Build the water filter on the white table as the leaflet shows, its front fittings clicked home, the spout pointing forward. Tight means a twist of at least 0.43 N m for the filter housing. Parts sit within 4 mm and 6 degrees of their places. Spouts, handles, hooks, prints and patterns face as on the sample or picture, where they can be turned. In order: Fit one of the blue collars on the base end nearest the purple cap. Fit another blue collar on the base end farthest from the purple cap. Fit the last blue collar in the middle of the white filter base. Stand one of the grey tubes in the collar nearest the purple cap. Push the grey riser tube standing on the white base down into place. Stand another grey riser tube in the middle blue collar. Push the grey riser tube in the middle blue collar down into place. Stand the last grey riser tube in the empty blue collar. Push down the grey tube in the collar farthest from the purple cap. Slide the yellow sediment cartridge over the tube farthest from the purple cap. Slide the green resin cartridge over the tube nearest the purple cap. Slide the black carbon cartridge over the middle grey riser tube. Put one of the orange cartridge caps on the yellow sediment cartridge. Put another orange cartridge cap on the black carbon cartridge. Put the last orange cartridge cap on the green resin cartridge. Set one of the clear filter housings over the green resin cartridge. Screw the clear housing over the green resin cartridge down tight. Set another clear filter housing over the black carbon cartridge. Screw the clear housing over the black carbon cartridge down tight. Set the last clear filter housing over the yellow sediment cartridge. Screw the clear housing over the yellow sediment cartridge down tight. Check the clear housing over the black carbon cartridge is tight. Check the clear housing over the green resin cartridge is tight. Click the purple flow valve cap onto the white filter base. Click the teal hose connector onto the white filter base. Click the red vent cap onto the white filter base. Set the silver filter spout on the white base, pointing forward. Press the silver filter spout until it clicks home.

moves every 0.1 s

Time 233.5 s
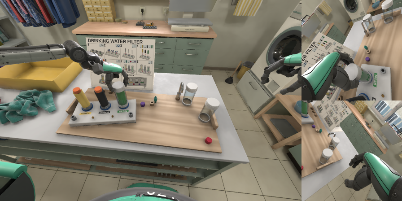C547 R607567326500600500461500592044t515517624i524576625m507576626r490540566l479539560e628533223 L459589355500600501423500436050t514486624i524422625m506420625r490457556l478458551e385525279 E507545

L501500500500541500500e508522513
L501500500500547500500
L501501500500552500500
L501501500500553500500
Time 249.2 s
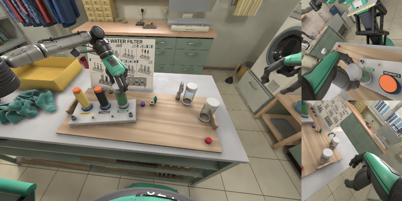C547 R607567326500600500461500592044t515517624i524576625m507576626r490540566l479539560e628533223 L459590355500600501427500568057t516490624i524418625m507417626r490457556l478458551e408535301 E507545

Lt499503500r500501504l500501503
Lr500502507l501502506
Ll500501503
L500500500500485500500r500500504l500500503e488496493
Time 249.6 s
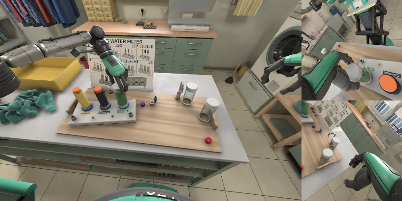C547 R607567326500600500461500592044t515517624i524576625m507576626r490540566l479539560e628533223 L459590355500600501427499568064t515493624i524414625m507414626r490459562l479461556e408535301 E507545

L500501500500464500500r500500502l500500502
L499500499500452499500r500500502
L499499498500449499500l500500502e460496466
L500499498500448499500r500500502
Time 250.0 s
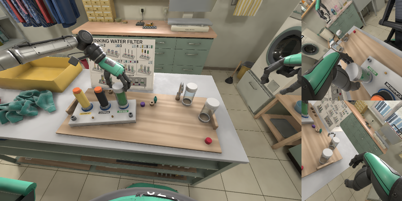C547 R607567326500600500461500592044t515517624i524576625m507576626r490540566l479539560e628533223 L459591356499600501401499512064t515493624i524414625m507414626r490459565l478461558e394534290 E507545

L501499499500448499500l500500501
L502499499500452499500l501501501e478491473
L502499499501457499500
L501499500501460499500
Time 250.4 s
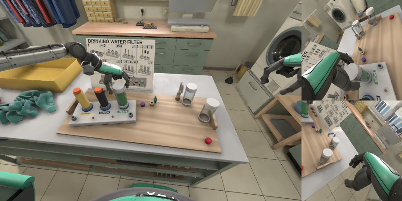C547 R607567326500600500461500592044t515517624i524576625m507576626r490540566l479539560e628533223 L459591356500600501417500444064t515493624i524414625m507414626r490459566l479461560e385531280 E507545

L500500499500460499500
L500500500500460499500
L501500501500458500500
L501500501499453500500
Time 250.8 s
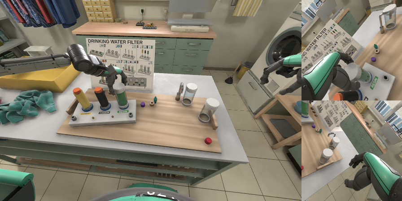C547 R607568326500600500461500592044t515517624i524576625m507576626r490540566l479539560e628533223 L459591355500600501464501407064t515493624i524414625m507414626r490459566l479461560e385530279 E507545

L500499501500449500500
L500499501500448500500
L499500501500448500500
L499500501499448501500e536496533
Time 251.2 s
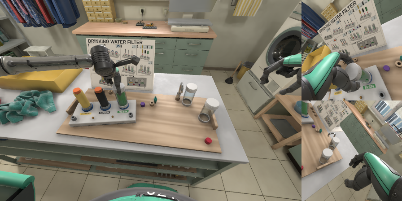C547 R607568326500600500461500592044t515517624i524576625m507576626r490540566l479539560e628533223 L459591356502600501538501407064t515493624i524414625m507414626r490459566l479461560e394530290 E507545

L500500500499448501500e540495532
L500500500499448501500
L500500500499448501500e540499524
L500500500498448500500e541488520
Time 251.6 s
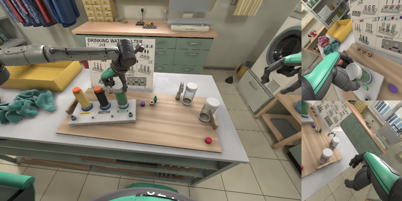C548 R607567326500600500461500592044t515517624i524576625m507576626r490540566l479539560e627533222 L459590355501600502592500460064t515493624i524414625m507414626r490459566l479461560e410528301 E507545

L500500499499460500500e532484513
L500499499499481501500
L499499499499495500500
hold
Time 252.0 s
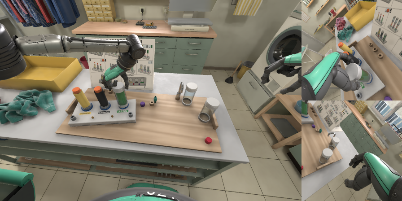C548 R607567326500600500461500592044t515517624i524576625m507576626r490540566l479539560e627533223 L459590355500600501600500496064t515493624i524414625m507414626r490459566l479461560e418524305 E507545

L500500500500500500500t500495500i500505500m500505500
hold
Lt500495500i500505500m500505500
Lt500496500i500505500m500505500
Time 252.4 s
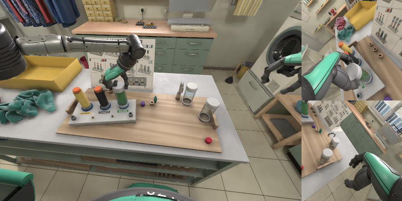C547 R607567326500600500461500592044t515517624i524576625m507576626r490540566l479539560e627533223 L459590355500600501600500496056t515489624i524419625m507418626r490459566l479461560e418525305 E507545

Lt500501500i500505500m500505500
Lt500497500i500501500m500502499
Lt501488499i499504500m500505499r500500498l500499498
Lt501479497i499508499m499507498r500500497l500500497
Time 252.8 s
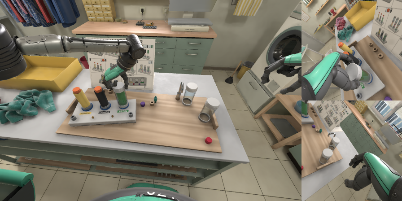C547 R607567326500600500461500592044t515517624i524576625m507576626r490540566l479539560e628533223 L459590355500600501600500496053t515489624i524421625m507420625r490459566l479461559e419525305 E507545

Lt501477497i499510499m499509498l501500497
Lt501477496i499512498m500512497r500500497l501500497
Lr500500497
Ll500500498
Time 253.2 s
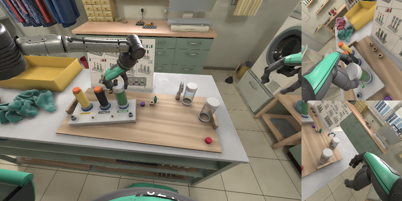C547 R607567326500600500461500592044t515517624i524576625m507576626r490540566l479539560e628533223 L459590355500600501600500496051t515487624i524421625m507421625r491460562l479461555e418525305 E507545

Lr499500497l500500498
L499499500500512500500
L499499500500532500500r500500497l500499498e481492491
L499499499500546500500
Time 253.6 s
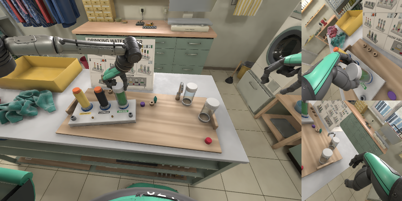C547 R607567326500600500461500592044t515517624i524576625m507576626r490540566l479539560e627533222 L459591355500600501594500465051t515487624i524421625m507421625r490460559l479460553e414524303 E507545

L500500499500551500500e466491480
L500500499501551500500t501477496r500499498l500499498
L500499499501551500500
L501499499500552500500e461504469
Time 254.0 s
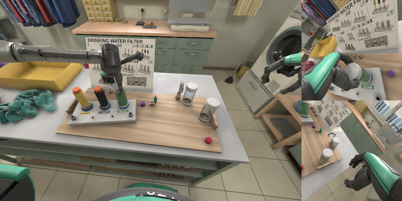C548 R607567326500600500461500592044t515517624i524576625m507576626r490540566l479539560e628533222 L459591355500600501543501410051t516487624i524421625m507421625r490459557l478459551e399522293 E507545

L501500498500552500500r499499499l500499499
L501499498500550499500e471506470
L501499498500548499500
L501500499501546499500i499513498r500498500
